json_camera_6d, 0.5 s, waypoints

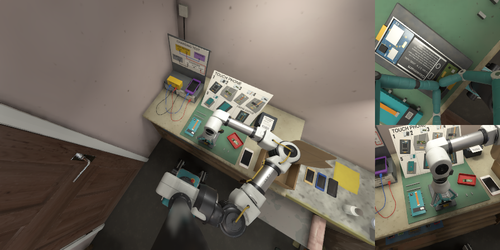R 139 111 950, 1 36 93, -40 86 -33, 4, tips 0 -4 166, 10 4 168, -10 4 168. Camera 1755, 0 -36 -93
{"arm": {"position": [0.139, 0.111, 0.950], "rotation": [0.918, 0.366, -0.150, -0.395, 0.858, -0.329], "gripper": 0.004, "thumb": [0.000, -0.004, 0.166], "index": [0.010, 0.004, 0.168], "middle": [-0.010, 0.004, 0.168]}}

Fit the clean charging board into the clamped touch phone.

{"arm": {"position": [0.137, 0.112, 0.954], "rotation": [0.894, 0.416, -0.167, -0.449, 0.834, -0.321], "gripper": 0.000, "thumb": [0.000, -0.003, 0.166], "index": [0.005, 0.003, 0.166], "middle": [-0.005, 0.003, 0.166]}}
